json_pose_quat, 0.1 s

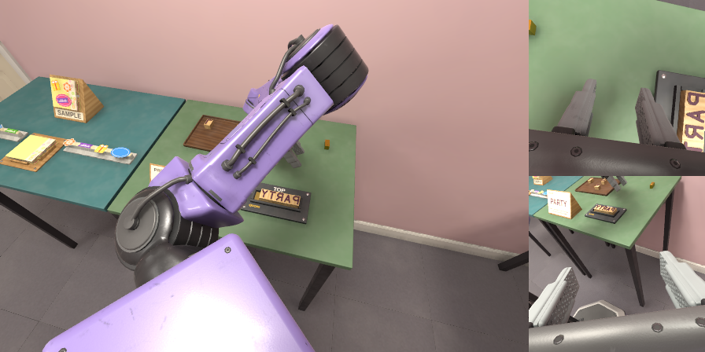R 335 -187 1110, 13 90 -43, 98 -17 -6, 94. L 469 435 922, 37 -43 -82, -75 -66 1, 47. Base. Head 56 52. Camera 92 62 1494, 34 51 -79, 83 -56 0
{"right": {"position": [0.335, -0.187, 1.110], "rotation": [0.363, -0.654, -0.534, -0.394], "gripper": 0.094}, "left": {"position": [0.469, 0.435, 0.922], "rotation": [0.125, 0.872, -0.391, 0.268], "gripper": 0.047}, "base": [0.000, 0.000, 0.000], "head": [0.975, 0.908]}

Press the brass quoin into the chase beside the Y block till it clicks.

{"left": {"position": [0.548, 0.451, 0.920], "rotation": [0.126, 0.869, -0.386, 0.283]}, "head": [0.974, 0.908]}
